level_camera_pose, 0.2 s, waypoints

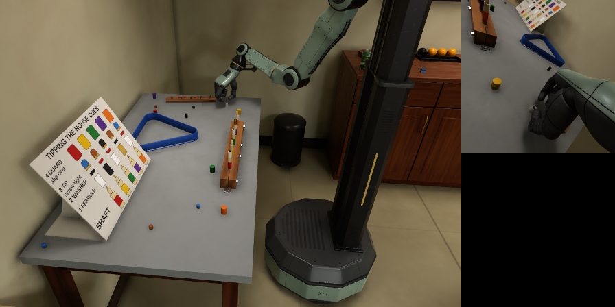R -19 739 1595, -3 100 -2, -81 -3 -59, 12, tips 23 34 129, 23 78 131, 8 53 90, -13 49 80. Base. Camera 767, 0 55 83, 100 -1 0
R495685649497600498419497441012t500500500i500500500m500500500r500500500 B500500500

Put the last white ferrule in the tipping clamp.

R495688649497600498419497441012t500499500i500501500
